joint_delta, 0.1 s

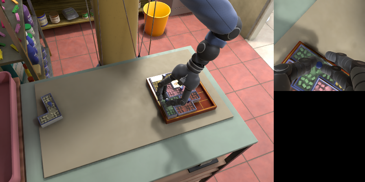R joints 91 -4 -134 80 -74 1 -37, 755 -38 77, 7 -47 -88, -86 -47 19, 11, tips 0 -16 175, 15 23 178, -15 13 174. Torso joints 915. Base. Camera 1166 -352 828, -53 23 -81, 34 94 4

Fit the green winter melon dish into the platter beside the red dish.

R496499499496502497501489t500508497i500500500m500488494
